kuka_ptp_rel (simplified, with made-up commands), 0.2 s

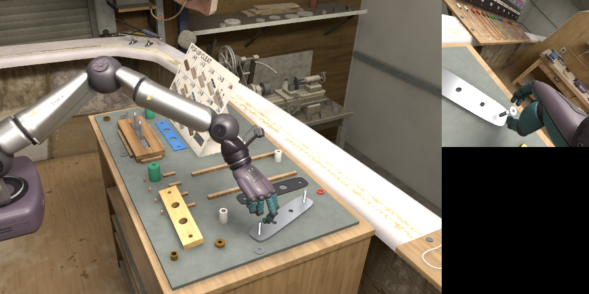R joints -11 66 -63 69 35 41 35, 658 -299 91, 1 -3 -100, 33 -94 3, 30, tips 15 25 124, 24 70 125, 6 71 124, -10 40 65, -21 39 59. Torso joints 706. Base. Camera 223 -1011 792, 35 78 -52, 91 -41 0

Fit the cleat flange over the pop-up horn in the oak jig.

GRIP(26.3)
SET_thumb({thumb_x 0.1, thumb_y -4.9, thumb_z 0.3})
SET_index({index_x 0.7, index_y 3.9, index_z 0.3})
SET_middle({middle_x 0.0, middle_y 2.5, middle_z 1.3})
SET_ring({ring_x 0.0, ring_y 0.0, ring_z 2.2})
SET_little({little_x -0.4, little_y 0.0, little_z 1.7})
